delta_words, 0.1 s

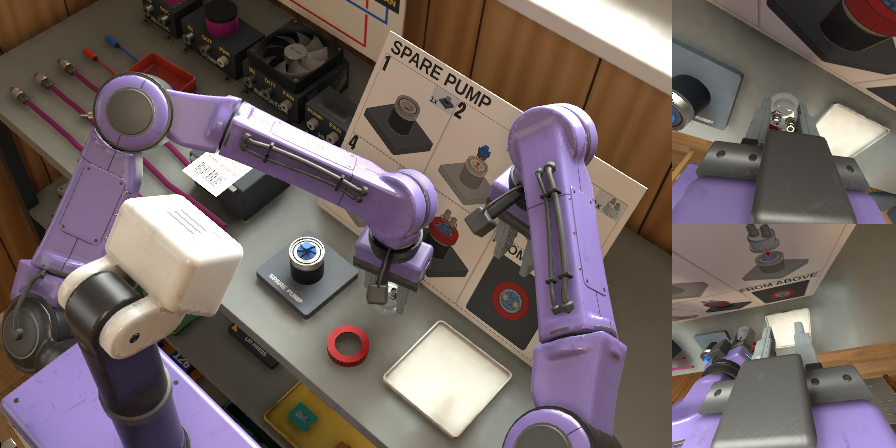R 242 885 631, 0 100 0, 72 0 -70, 30. L 92 1038 668, 0 100 0, 89 0 -46, 36. Base. Camera 1076, 1 79 61, 100 -2 0

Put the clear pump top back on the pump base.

R right 0 tipaway 0 L left 20 up 47 away 9 tipaway 0 close 10 B500500500
